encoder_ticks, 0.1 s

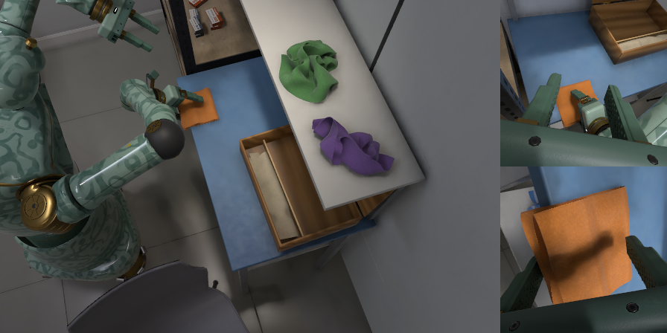R joints 127 3 -118 110 -153 94 5, 569 4 4, 68 -7 -73, 72 -8 69, 90. L joints 134 48 -76 128 -121 78 30, 528 73 285, 64 -51 -57, -63 -78 0, 49. Torso joints 129. Base. Camera 434 -704 1144, 18 35 -92, 90 -44 0
3492,2078,703,3305,312,3122,2106,90,3573,2592,1179,3507,677,2934,2385,49,129,0,0,2048

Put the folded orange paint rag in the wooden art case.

3507,2085,715,3309,326,3123,2095,90,3573,2592,1179,3506,677,2934,2385,49,130,0,0,2048
